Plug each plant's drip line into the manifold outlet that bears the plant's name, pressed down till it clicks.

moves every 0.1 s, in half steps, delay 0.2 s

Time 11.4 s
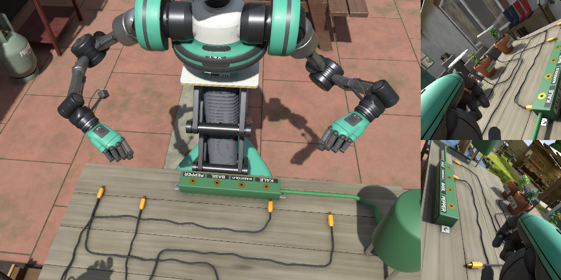C550 R427724415524596485579472446018t517524606i517570607m506543574r490540566l478539560e385696524 L579711409466591476574542552018t517476606i517430608m506457574r490460566l479461560e600719510

R538548454502466516500
R542546456502464516500
R547546463501462514500
R547538473498464514500
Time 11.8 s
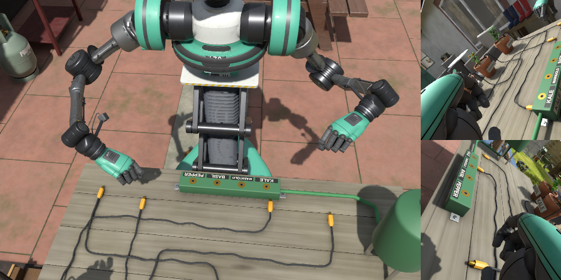C550 R432736403514599496593485465018t517524606i517570607m506543574r490540566l478539560e387697501 L579710409466591475574542552018t517476606i517430608m506457574r490460566l479461560e600719510

R546526484496468511500
R540510496492474506500
R538494503490478503500
R538482506
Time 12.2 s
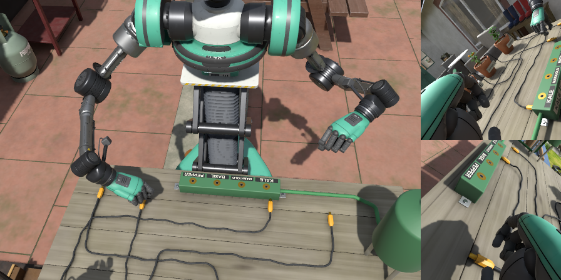C550 R436749395504600505599497484018t517524606i517570607m506543574r490540566l478539560e397701484 L579710409466591476574542552018t517476606i517430608m506457574r490460566l479461560e600719510

hold
hold
hold
R546466499488486497500
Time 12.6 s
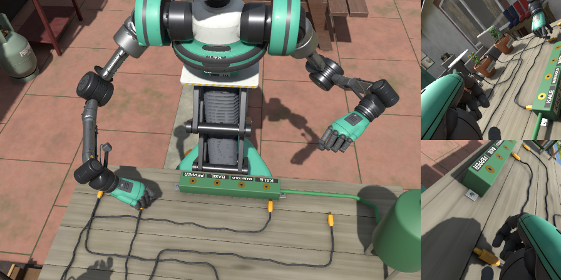C550 R436753395501600507599500488018t517524606i517570607m506543574r490540566l478539560e398701482 L579710409466591475574542552018t517476606i517430608m506457574r490460566l479461560e600719510

R551468493488484497500
R554472490485482497500
R556476493
R553480496
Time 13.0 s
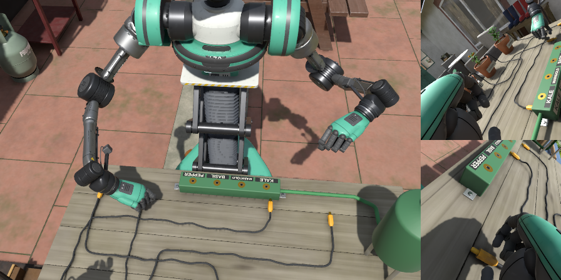C550 R437754393501600507599500489018t517524606i517570607m506543574r490540566l478539560e400701480 L579710409466591475574542552018t517476606i517430608m506457574r490460566l479461560e600719510

R551482500485484497500
R550478501
R550472501
hold
